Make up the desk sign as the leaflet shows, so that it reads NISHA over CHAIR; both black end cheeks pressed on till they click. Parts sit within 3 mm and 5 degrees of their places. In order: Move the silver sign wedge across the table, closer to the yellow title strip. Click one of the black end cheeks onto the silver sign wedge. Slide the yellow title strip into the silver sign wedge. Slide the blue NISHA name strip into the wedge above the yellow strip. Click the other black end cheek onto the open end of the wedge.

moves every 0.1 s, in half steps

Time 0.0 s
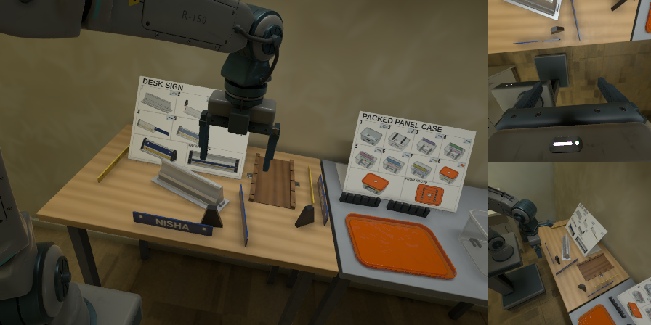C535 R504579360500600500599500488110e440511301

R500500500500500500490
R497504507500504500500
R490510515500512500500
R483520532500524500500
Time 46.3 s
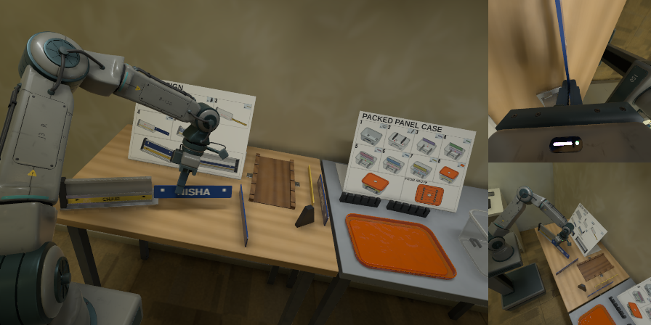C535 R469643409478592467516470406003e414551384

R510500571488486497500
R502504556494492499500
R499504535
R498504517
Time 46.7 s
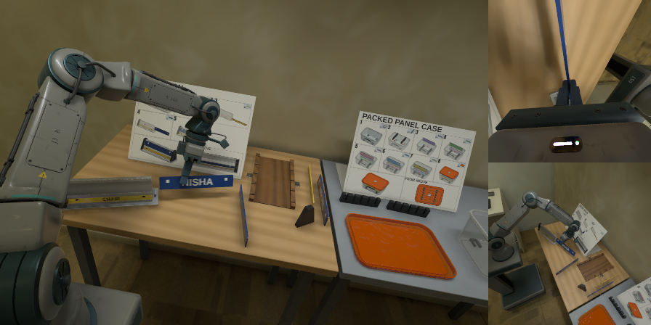C535 R470643419481590461521465408003e417559389

hold
hold
hold
R496502498
R493506497
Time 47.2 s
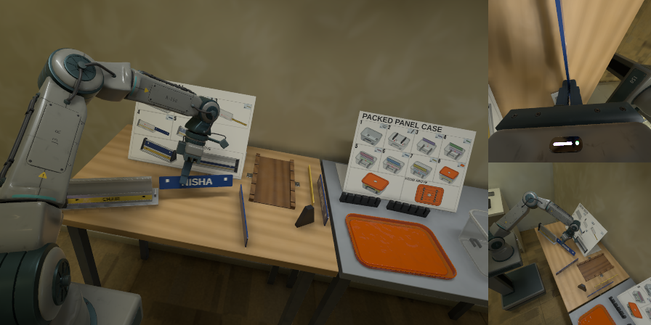C535 R469644419480590462521466408003e417559389

R488510497501500498500
R487512496
R487510496
R487504496
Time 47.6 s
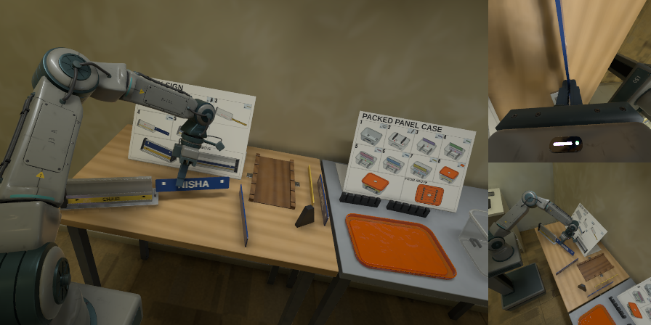C535 R467646418481591462520466408003e415559389

R488500497
R488500497e486500498
R488500497
R486500498
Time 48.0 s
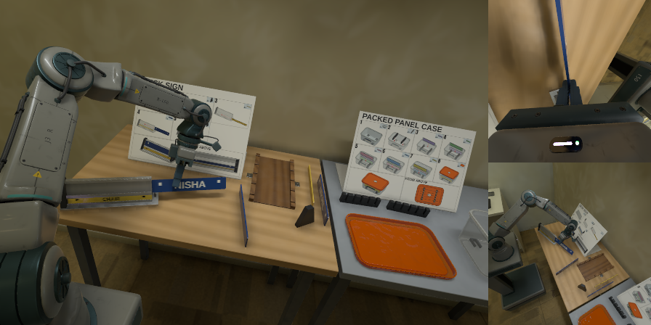C535 R464646418481591462520466408003e413559388

R478498496
R470500492
R464500492
R464500492
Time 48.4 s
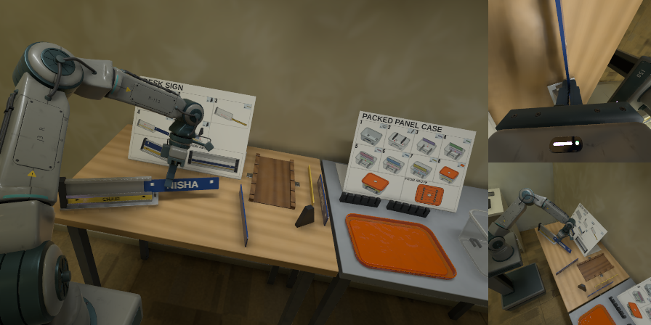C535 R458646417481591462520466408003e409557386

R470500492
R478500494
R490500497
hold
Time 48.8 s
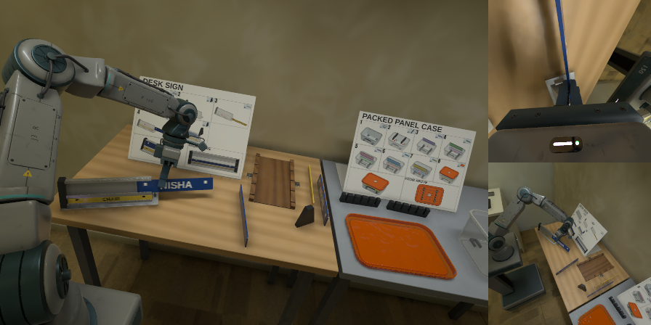C535 R454646416481591462520466408003e406555385

hold
R500500500500500500519
hold
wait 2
R503500499
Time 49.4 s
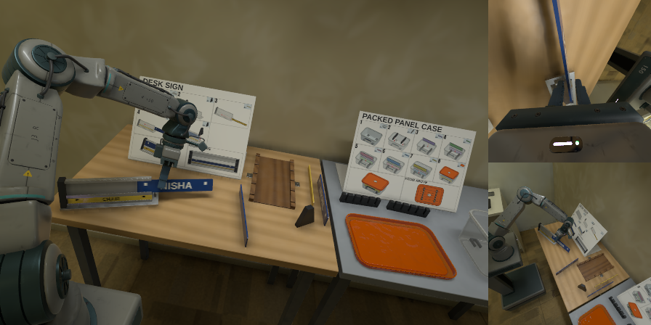C535 R454646416481591462520466408022e406555385

R511500501
R524500505
R548500512501502503500e537518520
R572500517499502506500e558526528
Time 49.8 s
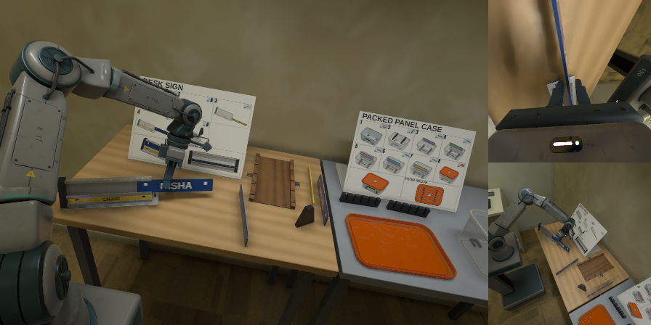C535 R459646417480591462520466408022e409557387

R592502520499502506500e579534534
R603502521499502506500e592536531
R603504521499502506500e598542527
R601502522499502506500e599544521
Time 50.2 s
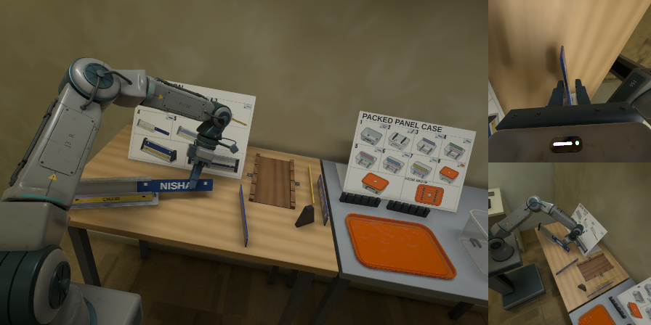C535 R479647421476589462520466408022e427565393

R592502520499502506500e595544515
R581502517499502506500e587540508
R561502512500502504500e565532502
R540502508
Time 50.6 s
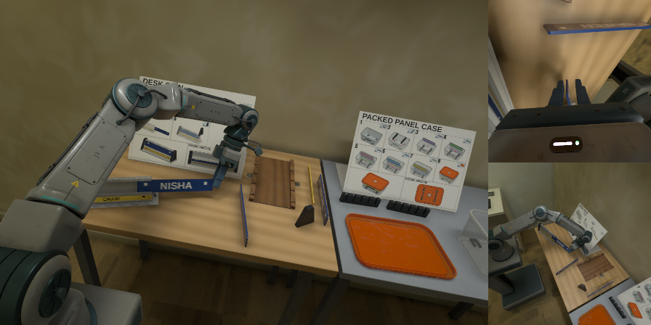C535 R496647424471588461521466408022e445573395

R518500504502500501500
hold
hold
R500500500500500500478
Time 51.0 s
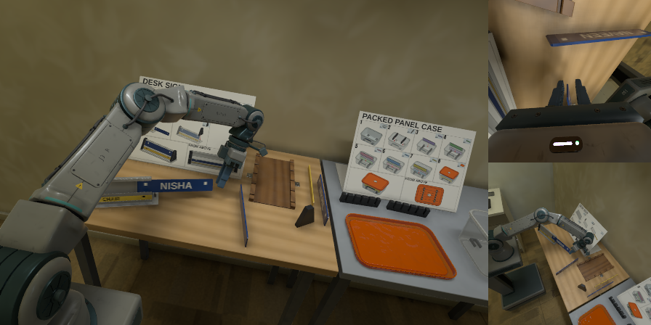C535 R498647425471588462521467408022e447574395

R500500500
hold
hold
hold
R496500500
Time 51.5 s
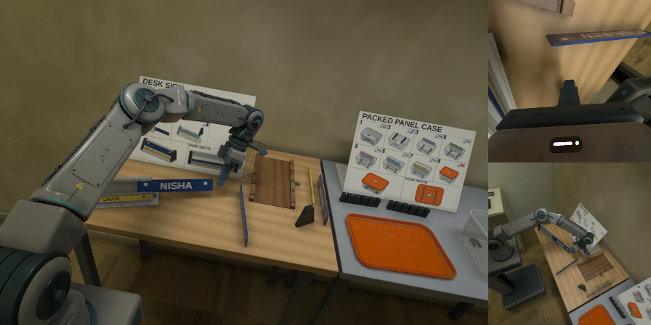C535 R498647425471588462521467408000e447574395

R492500498
R480500495
R469500492
R453498491
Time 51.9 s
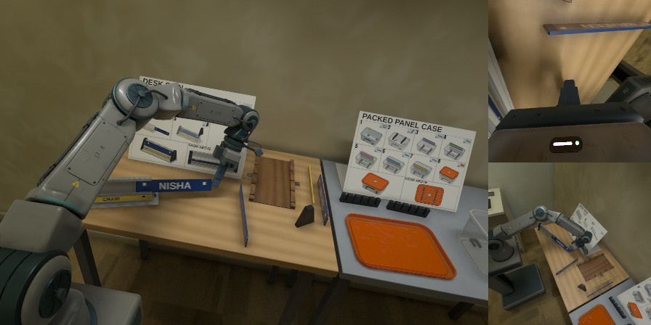C535 R493647424471588462521467408000e444572395

R443498488
R430500484
R419502483e430472493
R415502484e427476491
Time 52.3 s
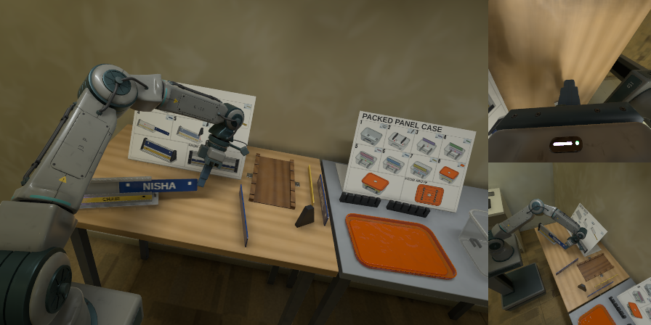C535 R481646421472588462520467408000e433566393

R415504484e433476488
R415506484
R415506484
R419502483
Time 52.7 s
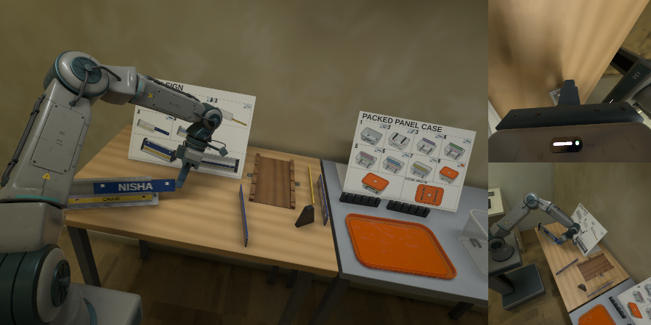C535 R465647417471588462521467408000e420560390

R425500486
R437500488500500500500
R447500490e460488485
R461500494
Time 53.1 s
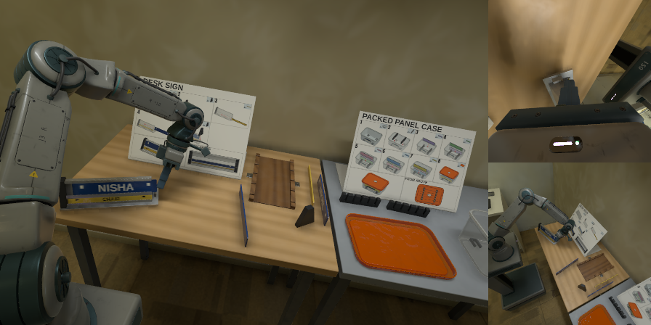C535 R452647414472588461521466408000e410556386

R473500496
R485500499
R493502501
R496500503
R496500503
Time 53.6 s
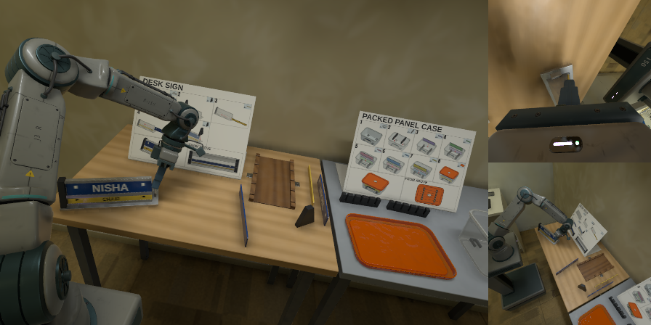C535 R450647414471588461521466408000e407555385

hold
hold
R502498505
R507492508
R520484514
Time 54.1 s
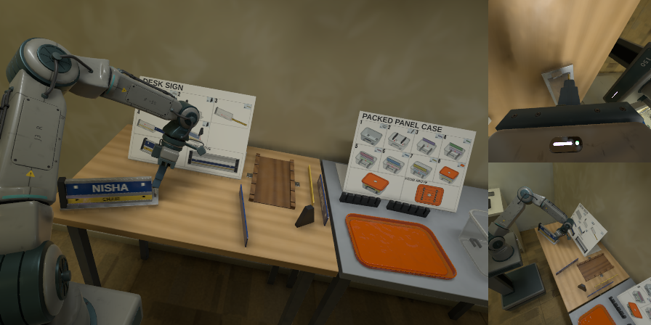C535 R451646415471588462521467408000e408555385

R537480515501500498540
R559480511504498495500
R575486505507494490500
R592490498511492485500e526500506
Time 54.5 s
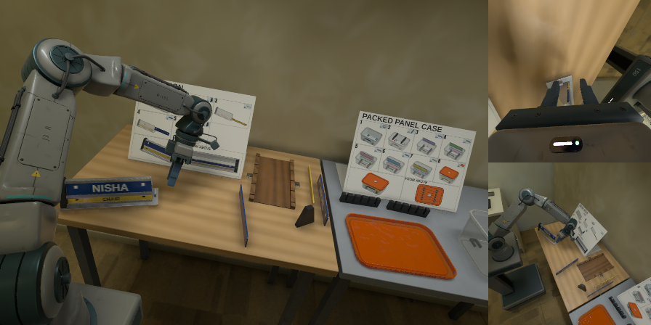C535 R463642416477590464522469408040e414554386

R601496493513490482500e524500505
R608498492516488481500e528498502
R608496492516488481500e530496501
R611494491516488481500
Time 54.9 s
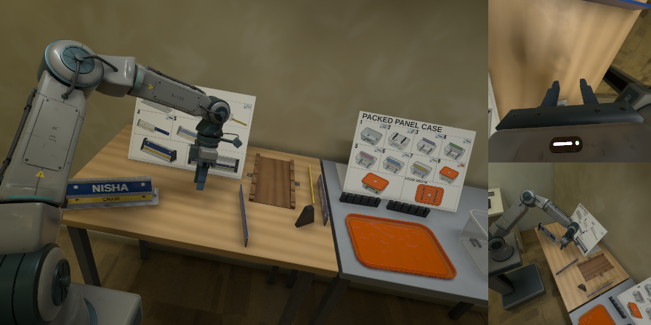C535 R482641415489595471525475407040e419554387

R613494492517486479500
R613494492518486480500
R610494493518488482500
R607494494518488482500e544496497
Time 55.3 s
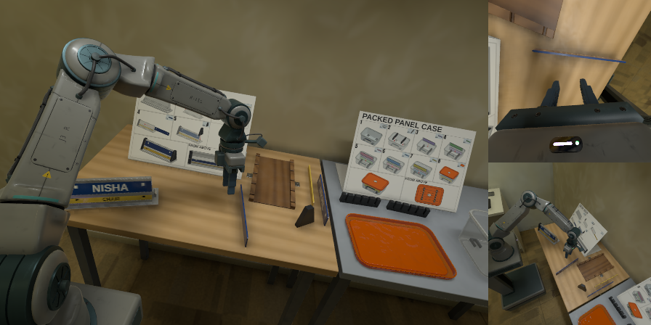C535 R508640413506598484531483407040e429552386

R606494496519488483500e544498497
R607492494519488483500
R612490494520488481500
R612492494519488483500
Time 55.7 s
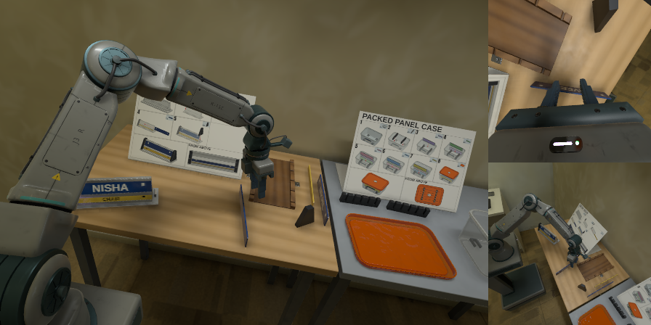C535 R530638411519598498538491408040e439551385

R606494496521488484500
R606494496520488485500e569498482
R605494495519490487500
R604496492513492491500
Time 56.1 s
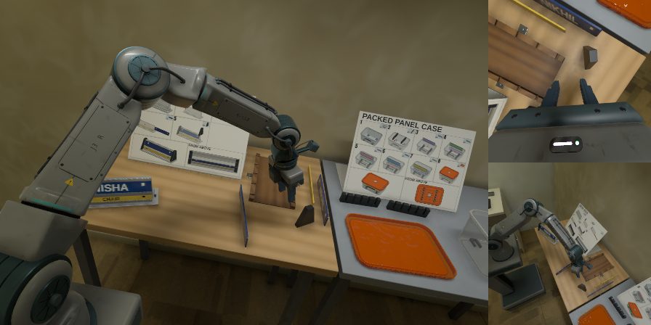C535 R552637410528595512544498410040e454551381

R604498492510494494500
R597502491506498496500
R587504491
R563504493
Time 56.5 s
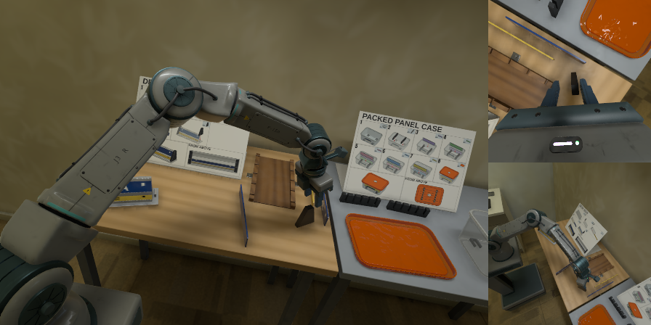C535 R571638408530594515546500411040e470557378

R538504496
R516502499
hold
hold
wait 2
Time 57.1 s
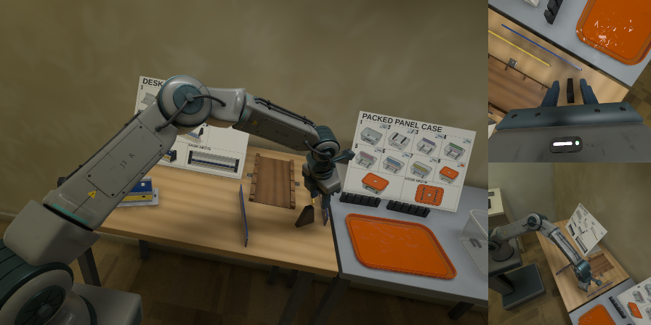C535 R575638407530594516546500411040e475560377

hold
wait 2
R497508501501500498496e497506507
R497520501
R497534501499498497500
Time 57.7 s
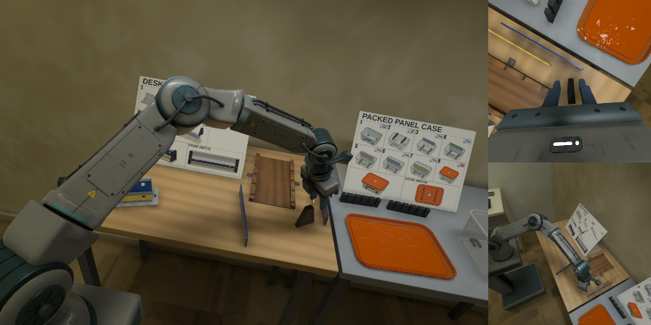C535 R574641408531594516546500411036e474561378

R499542497
R496540498
R498532499
R500522500
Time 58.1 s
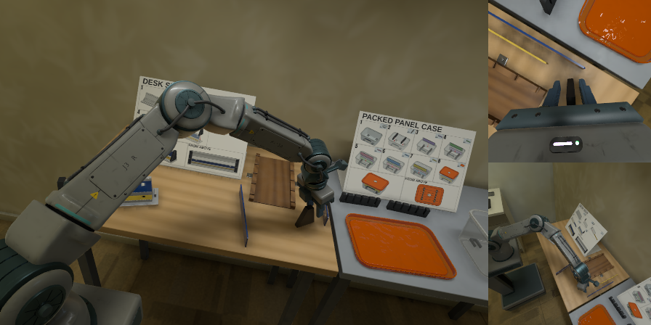C535 R574648407531594516547499412036e475563379

R501514498
hold
hold
hold
R500500500500500500464
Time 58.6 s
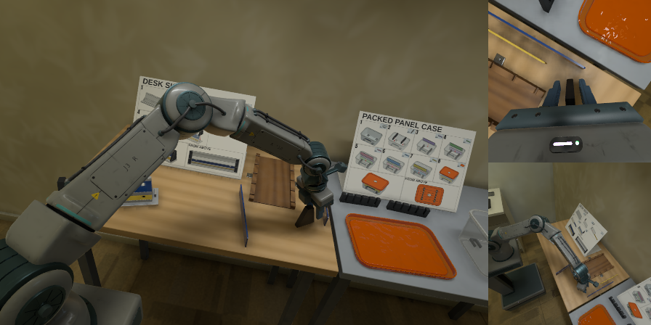C535 R574649407531594516547499411036e475564379

hold
hold
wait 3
R497494501
R496486500500502500500
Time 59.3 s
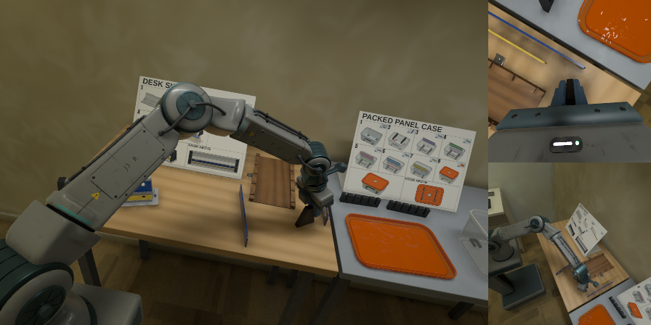C535 R574649407531594516547499412015e475564379

R482474500500508500500
R465466499500516500500
R441460503500528500500
R420462501500538500500e407476531
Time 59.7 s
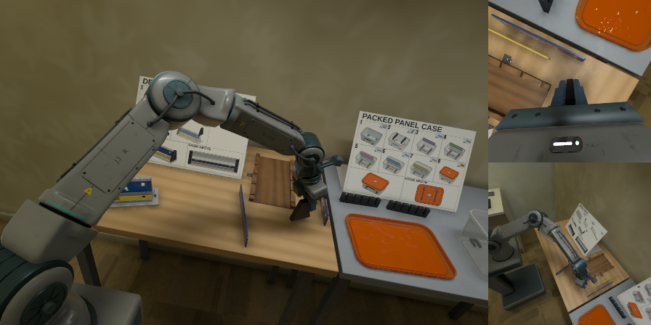C535 R567643407533594513536500407015e467559381

R403466502498544499500
R397468502497546501500
R394470500497548501500
R394474500499550502500
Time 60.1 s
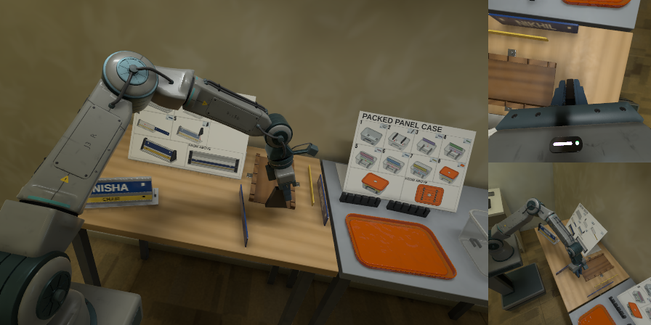C535 R547636408535594502505500400015e444555386

R393480502499550502500e391510519
R393486502499548502500e397520517
R393492502497546501500
R393494502498546499500
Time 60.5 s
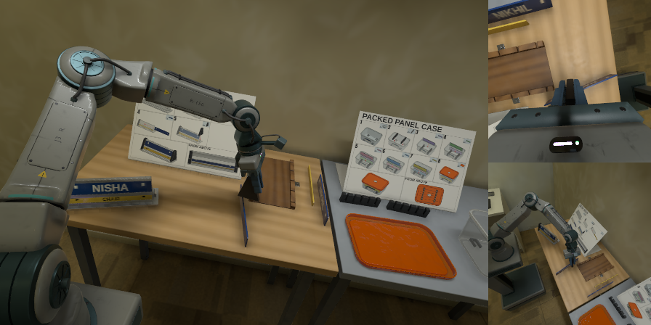C535 R525633408533594490472500404015e423558389

R391498501500548500500
R388502502499550502500
R387504504499550502500e417534498
R387506504497548501500e418538494
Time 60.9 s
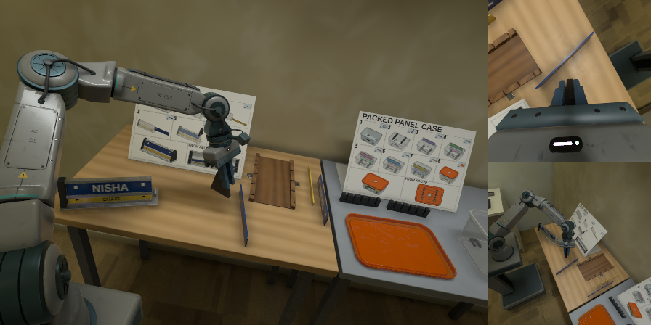C535 R502633409528594480441500419015e405562389

R387510504499548502500e425534491
R390510503499548502500
R392510504500548500500
R392512504500546500500
